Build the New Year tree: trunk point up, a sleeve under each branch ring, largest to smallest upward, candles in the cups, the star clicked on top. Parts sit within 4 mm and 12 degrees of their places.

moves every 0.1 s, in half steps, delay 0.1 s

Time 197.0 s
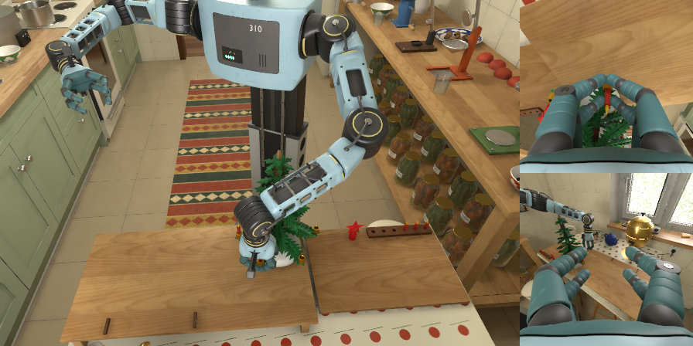C543 R391622453561521424422500437050t519467631i519533631m481533631r481467631e387600565 L497700380503598518402500519000t519506631i519493630m481491631r481513631e557623411

L499512497
L501512498
L502510501
L502508501t500498500i500503499
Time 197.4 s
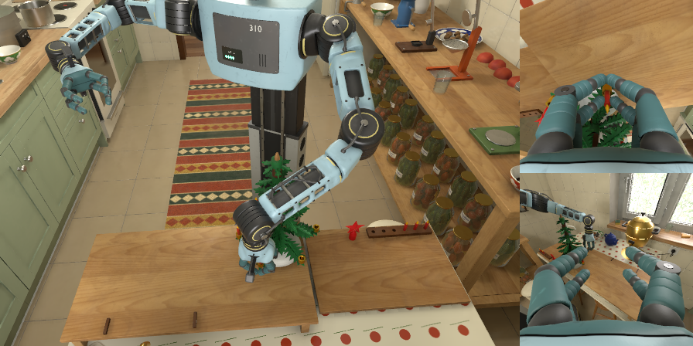C543 R391622453561521424422500437050t519467631i519533631m481533631r481467631e387600565 L496702379503598518402500519000t519506631i519493630m481491631r481513631e554624411

L504504502t500498500
L504496502t500498499
L504488502
hold
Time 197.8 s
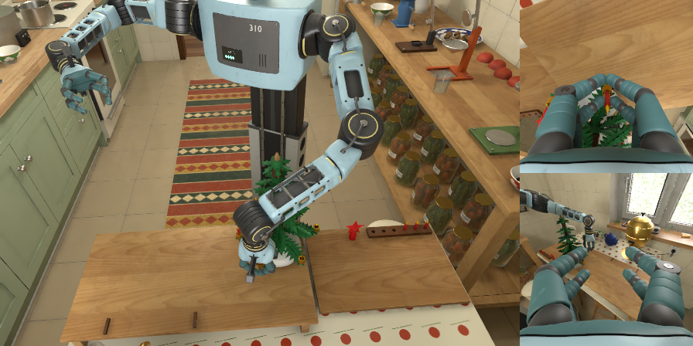C543 R391622453561521424422500437050t519467631i519533631m481533631r481467631e387600565 L496702379503598518402500519000t519506631i519493631m481491631r481513631e554624411

Lt500498499
hold
L502498501
hold
hold
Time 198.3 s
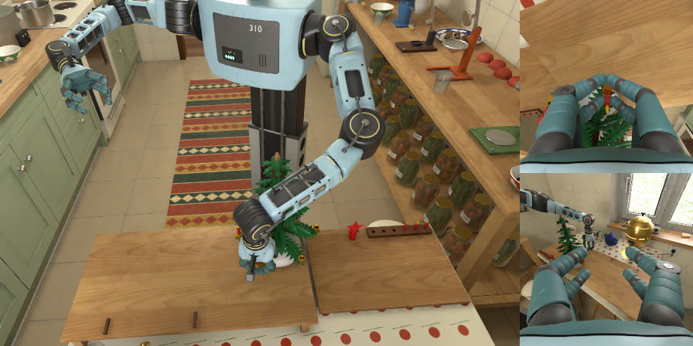C543 R391622453561521424422500437050t519467631i519533631m481533631r481467631e387600565 L496701380503598518402500519000t519506630i519493631m481491631r481513631e555624411

Lt500502500i500500499m500501499r500498499
L502498501t500509501i500493500m500494500r500503500
Lt500513501i500488501m500490500r500507501
Lt500512501i500488501m500490500r500507501
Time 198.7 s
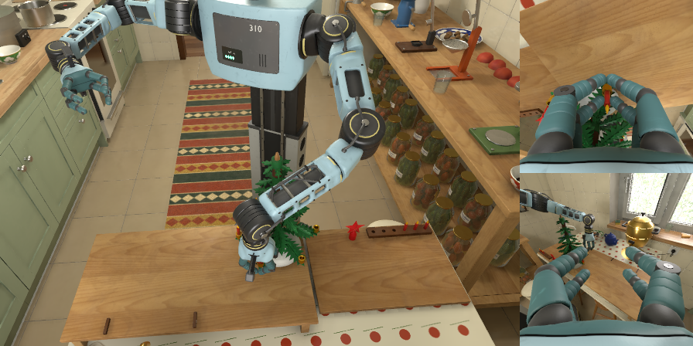C543 R391622453561521424422500437050t519467631i519533631m481533631r481467631e387600565 L496701379503598518402500519001t519508631i519492630m481489631r481513631e555624411

Lt500507500m500493500r500506500
Lr500503500
Lm500499500
hold
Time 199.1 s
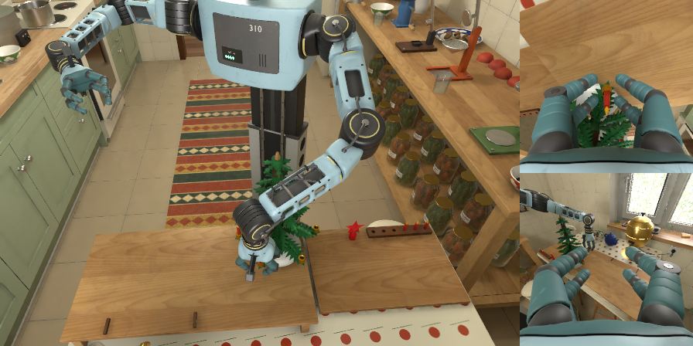C543 R391622453561521424422500437050t519467631i519533631m481533631r481467631e387600565 L496701379503598518402500519024t519520631i519480631m481480631r481520631e555624411

hold
hold
hold
hold
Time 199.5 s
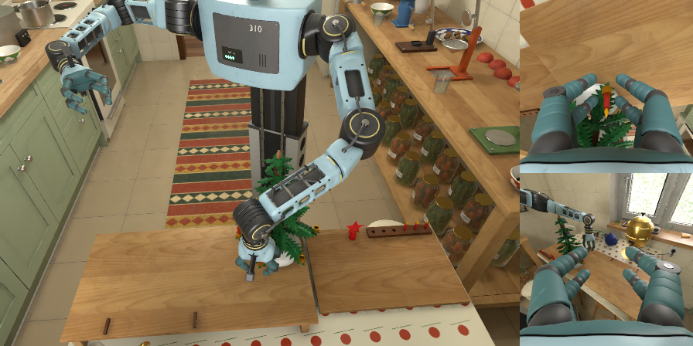C543 R391622453561521424422500437050t519467631i519533631m481533631r481467631e387600565 L496701379503598518402500519024t519520631i519480631m481480631r481520631e555624411

hold
L499486488t500509500i500491500m500491500r500509500
L495472473t500516500i500484500m500484500r500516500
L495452458
L498442455498498499500
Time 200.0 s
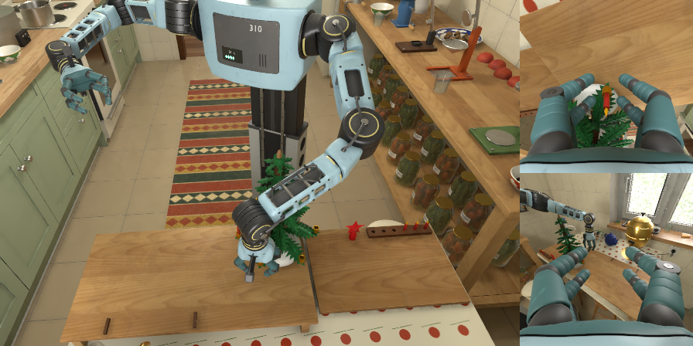C543 R391622453561521424422500437050t519467631i519533631m481533631r481467631e387600565 L496699377503598518402500519038t519527631i519474632m481474631r481526631e554623411

L509448471498496499500
L519460493498494499500
L533468510498492499500
L545470521498490499500
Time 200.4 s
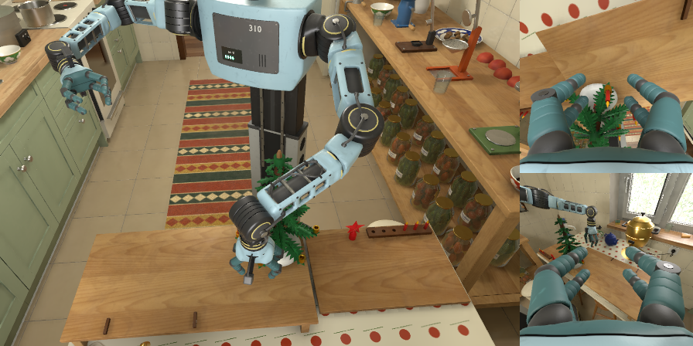C543 R391623453561521424422500437050t519467631i519533631m481533631r481467631e387600565 L496690372503599517401500517055t519536631i519464631m481464631r481535631e554619409

L573466529498486499500e584476508
L600460532498482499500
L628464528498478499500
L640472520498476499500
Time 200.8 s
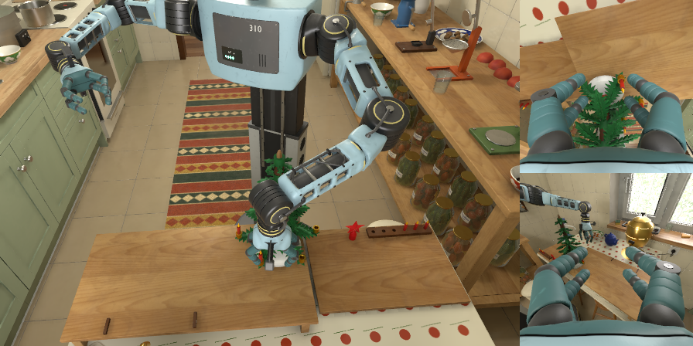C543 R391622453561520424422500437050t519467631i519533631m481533631r481467631e387600565 L507684376502599515400501509056t519536631i519464631m481464631r481536631e568615411

L627482510498478499500
L602492503499482497500
L573498498501488498500
L554500498501492498500
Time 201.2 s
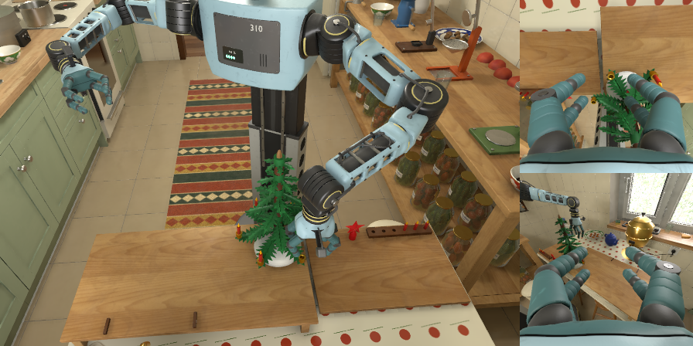C543 R392622453561521424422500437050t519467631i519533631m481533631r481467631e387600565 L529680378500599513400501495056t519536631i519464631m481464631r481536631e587610418

L554500498498492499500
L568500505498488499500
L596496520496482498500
L619490539496476498500
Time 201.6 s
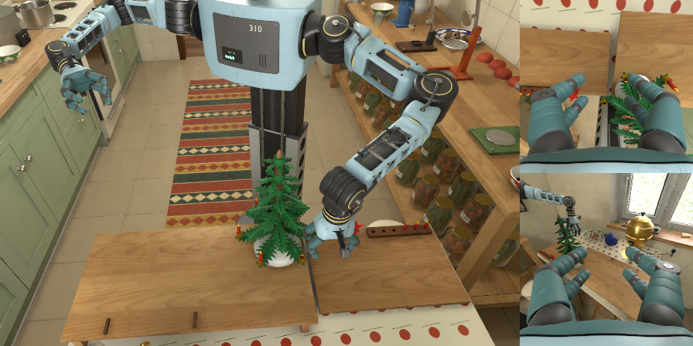C543 R391623452561521424422500437050t519467631i519533631m481533631r481467631e387600565 L542680378500599513401502488056t519536631i519464631m481464631r481536631e596606425

L611482564496474498500
L589476580496474498500
L554478575498480499500
L529482562499486497500
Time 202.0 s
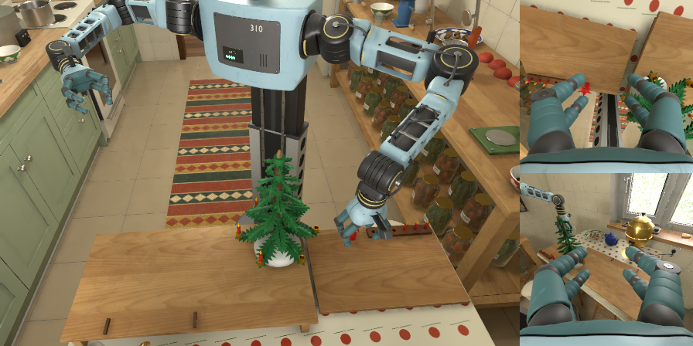C543 R392622453561521424422500437050t519467631i519533631m481533631r481467631e387600565 L559678387499600510403502474056t519536631i519464631m481464631r481536631e606598436

L515486549501492498500
L516488547500492500500
L534492561500488500500
L555496582498482499500e523450579
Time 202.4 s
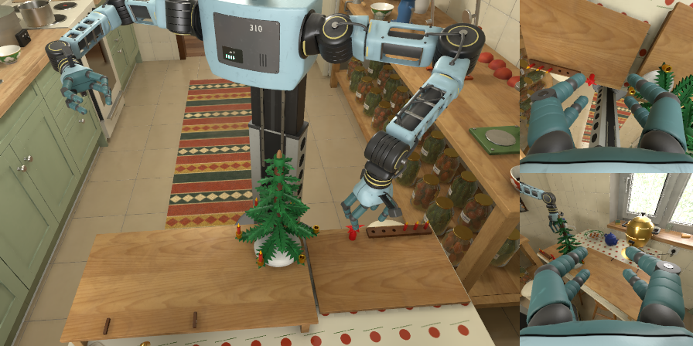C543 R391622452561521424422500437050t519467631i519533631m481533631r481467631e386600565 L563675397499600509406502467056t519536631i519464631m481464631r481536631e611591445

L586510596496476498500e521440600
L611524594496470498500
L630540581496470498500
L640552564496470498500
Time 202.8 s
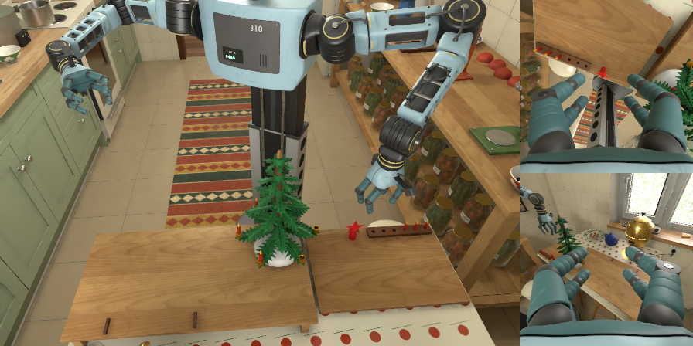C543 R392622453561521424422500437050t519467631i519533631m481533631r481467631e387600565 L576677412499600506411502455056t519536631i519464631m481464631r481536631e614580461

L644562550496472498500
L648566541496472498500e502500525
L648568537497474497500e506516511
L646568536495474496500e508528506
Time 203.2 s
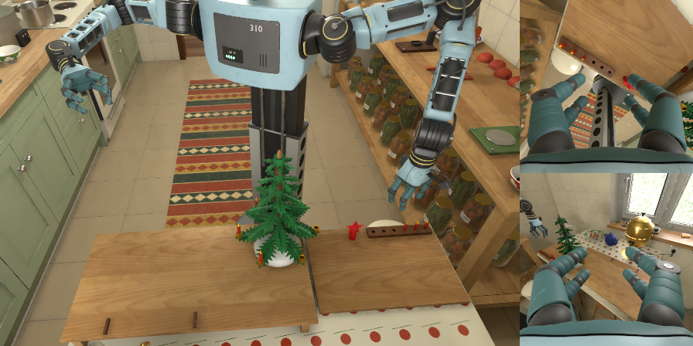C543 R391622453561521424422500437050t519467631i519533631m481533631r481467631e386600565 L605688423498600503422501437056t519536631i519464631m481464631r481536631e615576471

L635564533495476496500
L620556531497478497500
L591542522497484497500
L562530513497490497500
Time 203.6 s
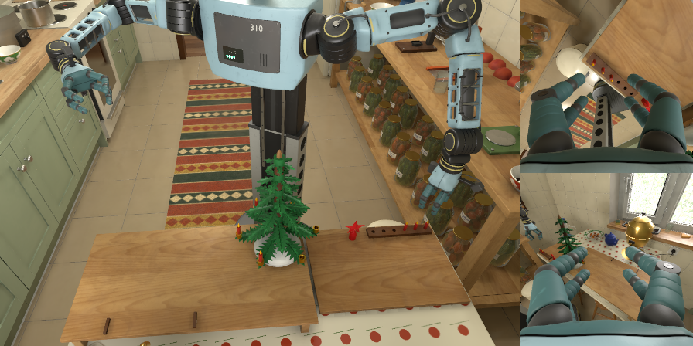C543 R392622453561521424422500437050t519467631i519533631m481533631r481467631e386600565 L626699428499600501431500428056t519536631i519464631m481464631r481536631e616581470

L532516506
hold
hold
L498500499500500500500
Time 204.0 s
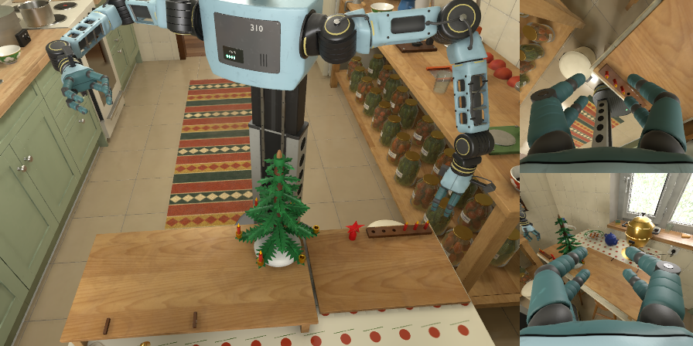C543 R392622453561521424422500437050t519467631i519533631m481533631r481467631e386600565 L635703430500600500434500425056t519536631i519464631m481464631r481536631e616585470

hold
L500500500
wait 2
L496498498 B500500501
L494498495 B500500503
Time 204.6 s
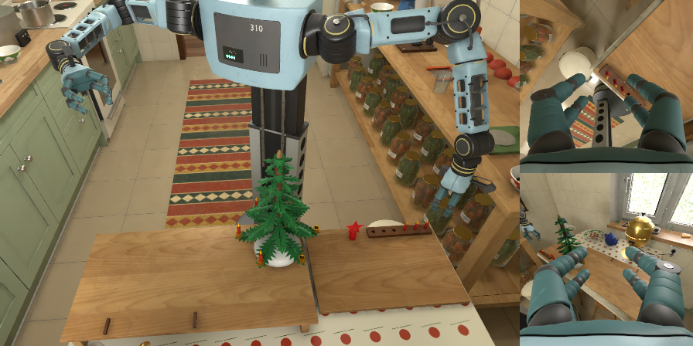C543 R392622453561521424422500437050t519467631i519533631m481533631r481467631e386600565 L635703430500600500434500425056t519536631i519464631m481464631r481536631e616585470

L492500490500502500500 B499500505
L490500484 B499501507
L487500481500504500500 B499501508
L484500477500506500500 B499501510
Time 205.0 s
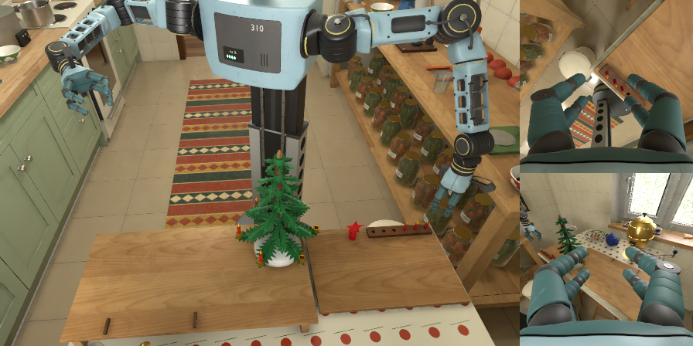C543 R393622451563521425423500436050t519467631i519533631m481533631r481467631e386600563 L635703430500600500435500424056t519536631i519464631m481464631r481536631e617585470

L479500473500506500500 B498501512
L475498469500506500500 B498501514
L472500465500508500500 B498501516
L469500462500508500500 B498501517
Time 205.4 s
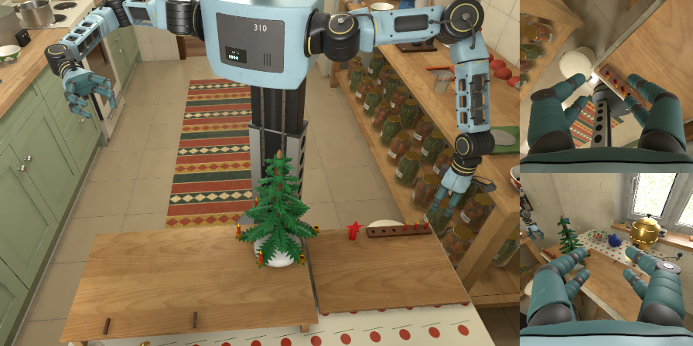C543 R396622447565521427426500433050t519467631i519533631m481533631r481467631e385600560 L635703430500600500435500424056t519536631i519464631m481464631r481536631e619585472

L466500458500508500500 B498501518
L466498454500510500500 B497501520
L464498453500510500500 B497502521
L462500452499510502500 B497502522
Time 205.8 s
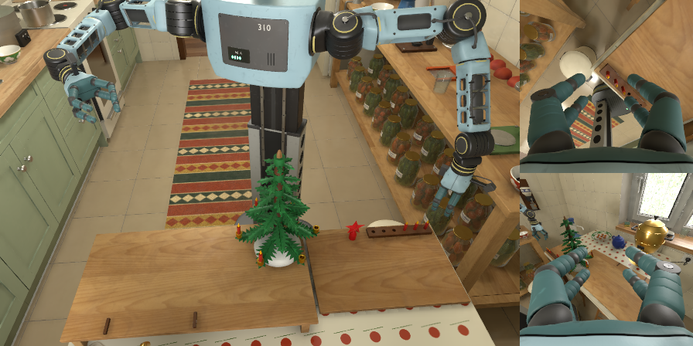C543 R401622442569521431430500429050t519467631i519533631m481533631r481467631e384600554 L635703431500600501435501424056t519536631i519464631m481464631r481536631e622586474

L460500449497510501500 B497502522
L459500446498512499500 B497501523
L457500445500512500500 B497501524
L457498445500512500500 B497502524
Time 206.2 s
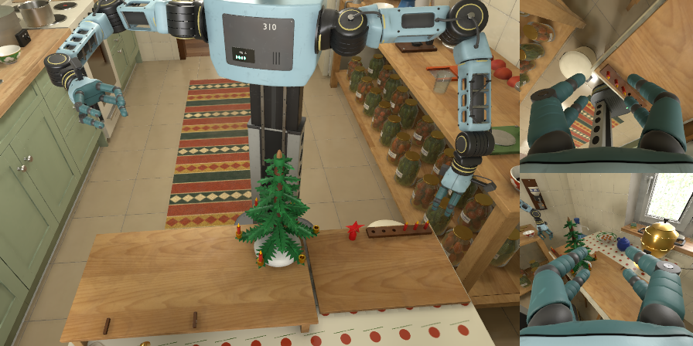C543 R409622435575521437435500424050t519467631i519533631m481533631r481467631e382600544 L635703431500600500435500424056t519536631i519464631m481464631r481536631e627589479

L458498443500512500500 B497502524
L458500443500512500500 B497502524
L458500443500510500500 B497502524
L457498445498510499500 B497502524
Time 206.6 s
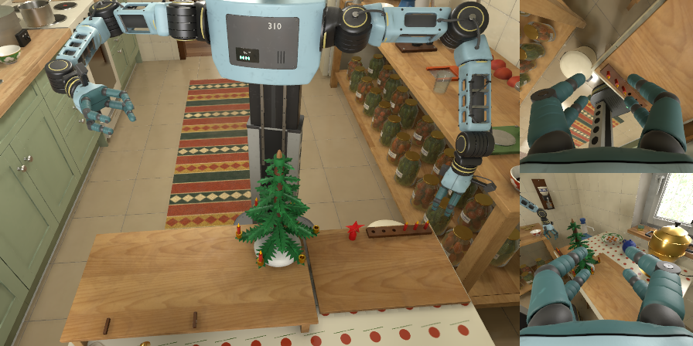C543 R416622429579521442441500419050t519467631i519533631m481533631r481467631e382600536 L635703431500600501435501424056t519536631i519464631m481464631r481536631e630593483

L459498446497512501500 B497501524
L460500449497512501500 B497501523
L460498449500510500500 B497502522
L461498451500510500500 B497502521
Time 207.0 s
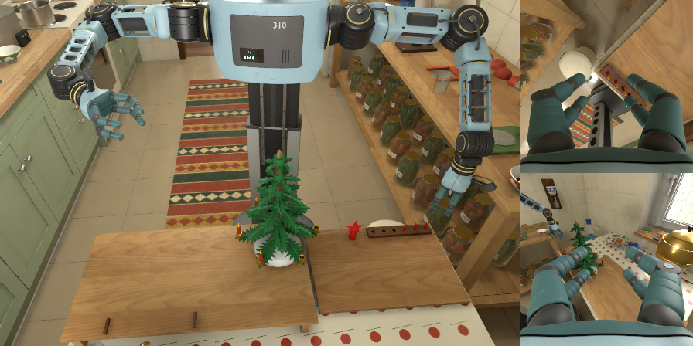C543 R423622424583521448447500415050t519467631i519533631m481533631r481467631e382600529 L635703431500600500435500424056t519536631i519464631m481464631r481536631e633596487

L464500453500510500500 B497501520
L467500456500510500500 B498501519
L469498462500508500500 B498501517
L470498464498508499500 B498501516
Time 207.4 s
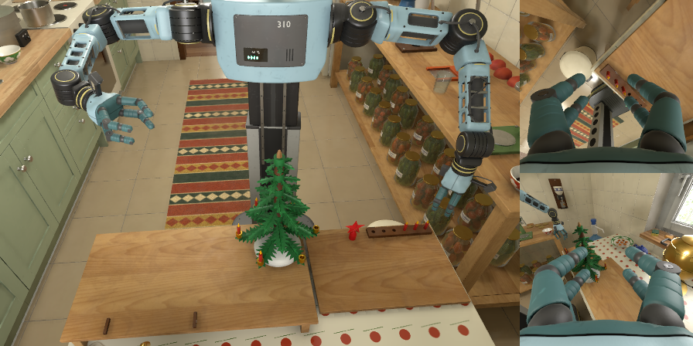C543 R429622421585521452451500413050t519467631i519533631m481533631r481467631e382600524 L635703431500600501435501424056t519536631i519464631m481464631r481536631e634599489

L473498468498508499500 B498501514
L478498472 B499501513
L481500474499506502500 B499501511
L484500477 B499501509
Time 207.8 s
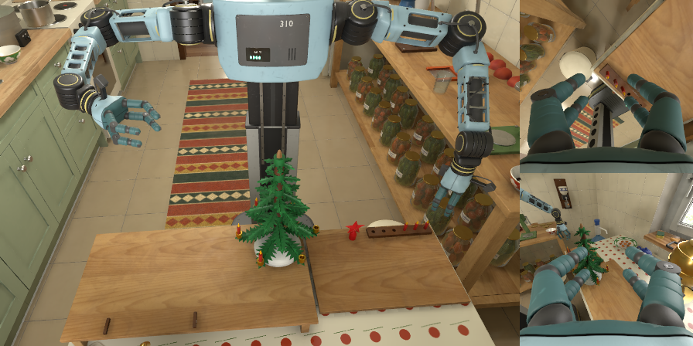C543 R434622418587521456455500411050t519467631i519533631m481533631r481467631e382600518 L635703430500600500435500424056t519536631i519464631m481464631r481536631e635601491

L486500483500504500500 B499501507
L490498489 B499501505
L492498494 B499500504
hold
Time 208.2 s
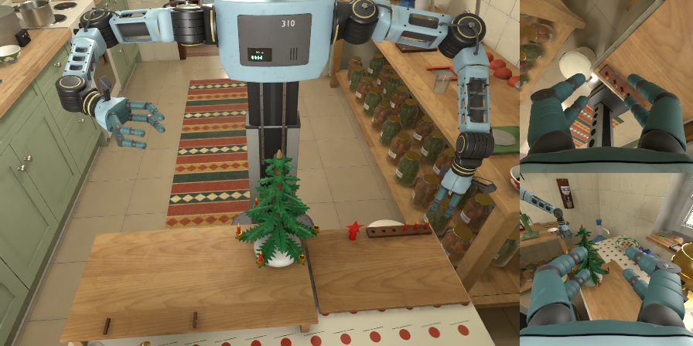C543 R436622417588521458457500410050t519467631i519533631m481533631r481467631e383600517 L635703430500600500435500424056t519536631i519464631m481464631r481536631e636602491

hold
hold
hold
hold
hold
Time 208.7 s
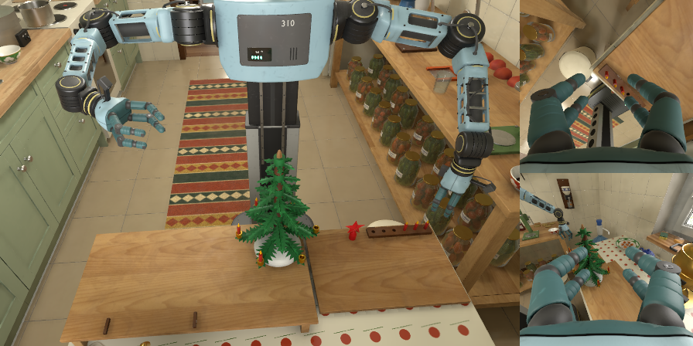C543 R436622417588521458457500410050t519467631i519533631m481533631r481467631e383600516 L635703430500600500435500424056t519536631i519464631m481464631r481536631e636602492

L498510504
L497524503
L497540503
L497548503
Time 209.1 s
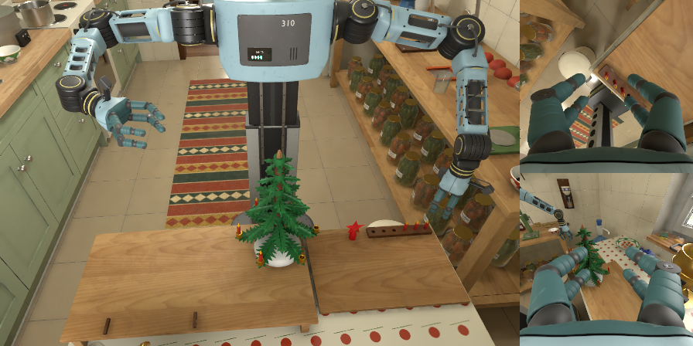C543 R436622417588521458457500410050t519467631i519533631m481533631r481467631e383600516 L634705430500600500435500424056t519536631i519464631m481464631r481536631e635603491

L497544503
L497536503
L498536504
L498542504
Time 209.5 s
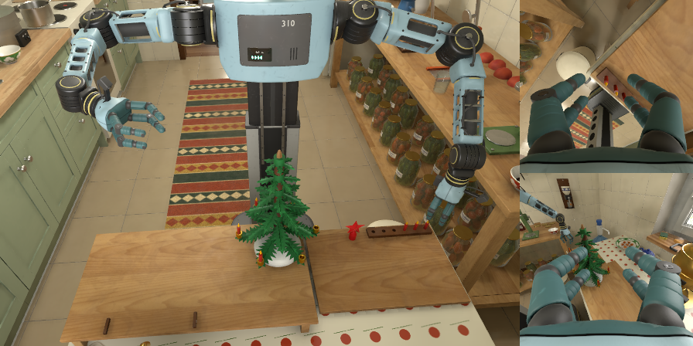C543 R436622417588521458457500410050t519467631i519533631m481533631r481467631e383600516 L634713430500600501435500424056t519536631i519464631m481464631r481536631e634607487

L498542504
L499536502
L499522502
hold
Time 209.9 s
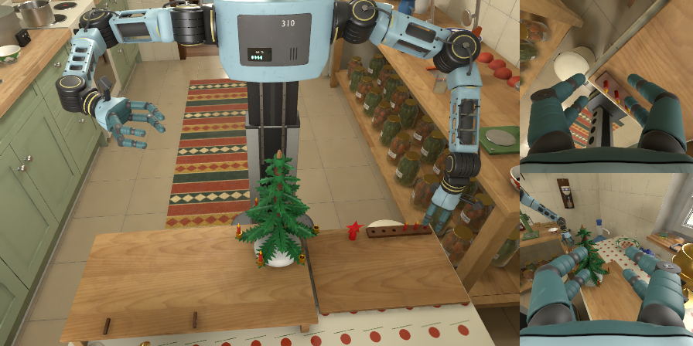C543 R436622417588521458457500410050t519467631i519533631m481533631r481467631e383600516 L633720430500600501435500424056t519536631i519464631m481464631r481536631e632611484

hold
hold
hold
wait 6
L500522500500502500500t500488500i500512500m500512500r500488500
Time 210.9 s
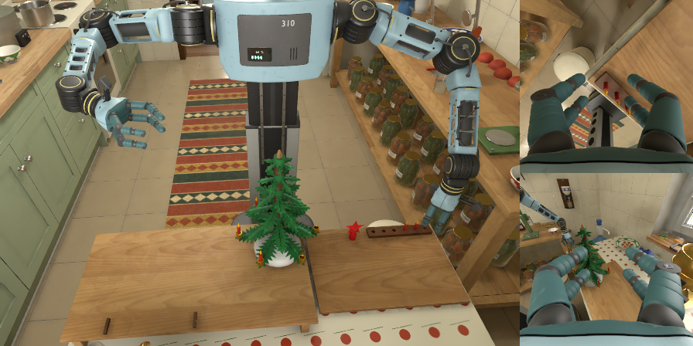C543 R436622417588521458457500410050t519467631i519533631m481533631r481467631e383600516 L633721430500600500435500424056t519536631i519464631m481464631r481536631e632611484

L500544500
L500552500t500488500i500512500m500512500r500488500
L501540503t500487500i500513500m500513500r500487500
L501522503t500487500i500513500m500513500r500487500
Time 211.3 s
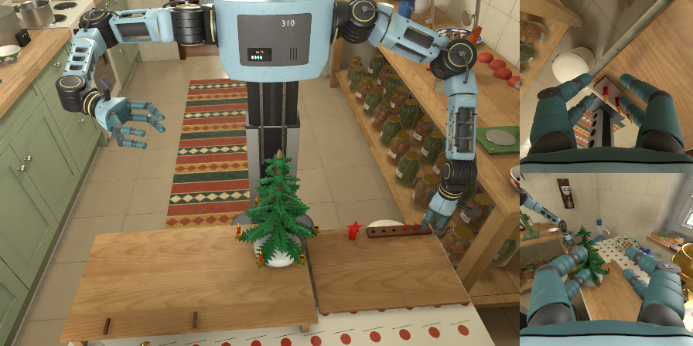C543 R436622417588521458457500410050t519467631i519533631m481533631r481467631e383600516 L634727430500600501434500425035t519525631i519474631m481474631r481526631e630615481

Lt500491500
L499502502t500496499i500507498m500507498r500493498
Lt500497500i500505500m500505500r500495500
Lt500496499i500505498m500505498r500495498
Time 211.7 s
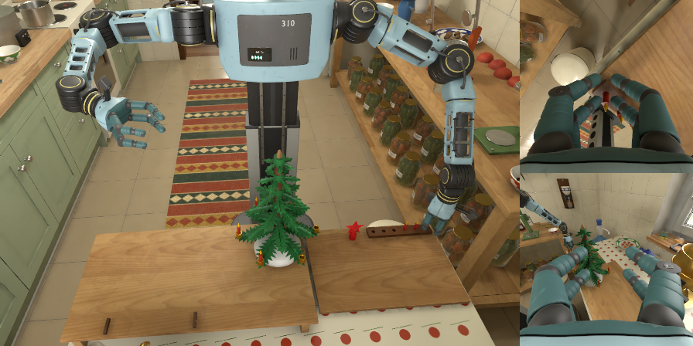C543 R436622417588521458457500410050t519467631i519533631m481533631r481467631e383600516 L634730430500600500434500425010t519513631i519487631m481487631r481513631e629617480

L502496501t500498500i500502500m500502500r500498500
L502480501t500498499i500503499m500504499r500497499
L500458496t500501500i500500501m500501500r500499500
L498430475
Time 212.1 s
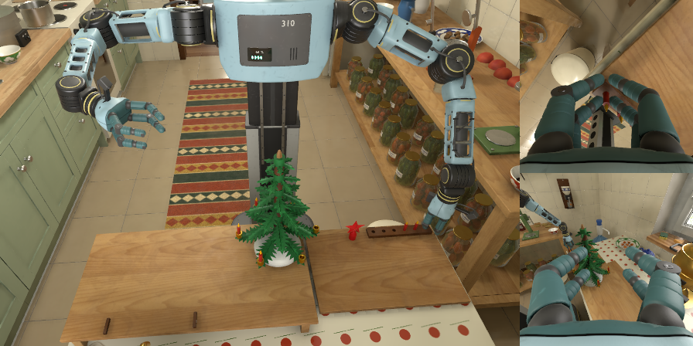C543 R436622417588521458457500410050t519467631i519533631m481533631r481467631e383600516 L634729430500600501434501425004t519510631i519490630m481488631r481512631e629617480

L494410451t500501501i500499501
L469404422500506500500m500502500r500498500
L440408405500510500500e489482457
L409420397500516500500r500497500
